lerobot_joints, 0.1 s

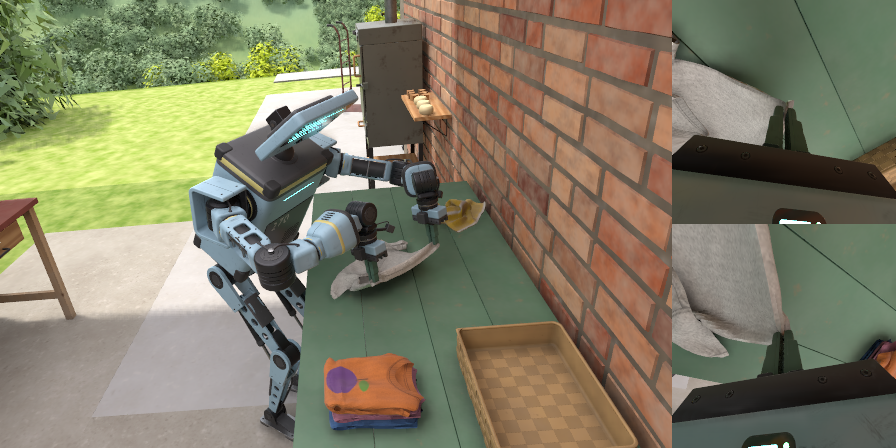R joints 112 29 -81 108 -104 98 4, 499 -102 895, 16 -4 -99, 94 -28 17, 3. L joints 102 32 -63 95 69 -101 -51, 576 172 900, 16 -2 -99, 95 -27 16, 5. Torso joints 367. Base. Camera 1140 -1188 1717, -51 73 -45, 84 53 -9
{"right_j1.pos": 112.4, "right_j2.pos": 28.8, "right_j3.pos": -80.6, "right_j4.pos": 108.2, "right_j5.pos": -104.2, "right_j6.pos": 97.9, "right_j7.pos": 3.8, "right_grip.pos": 3, "left_j1.pos": 102.1, "left_j2.pos": 32.5, "left_j3.pos": -63.4, "left_j4.pos": 94.9, "left_j5.pos": 68.7, "left_j6.pos": -101.2, "left_j7.pos": -50.8, "left_grip.pos": 5, "t1.pos": 366.8, "forward.pos": 0.0, "left.pos": 0.0, "turn_left.pos": 0.0}

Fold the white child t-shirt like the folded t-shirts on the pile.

{"right_j1.pos": 116.2, "right_j2.pos": 28.9, "right_j3.pos": -79.5, "right_j4.pos": 110.7, "right_j5.pos": -105.0, "right_j6.pos": 100.5, "right_j7.pos": 4.5, "right_grip.pos": 0, "left_j1.pos": 103.9, "left_j2.pos": 34.0, "left_j3.pos": -61.1, "left_j4.pos": 99.9, "left_j5.pos": 67.8, "left_j6.pos": -101.3, "left_j7.pos": -47.6, "left_grip.pos": 6, "t1.pos": 366.8, "forward.pos": -0.3, "left.pos": 0.1, "turn_left.pos": 0.0}
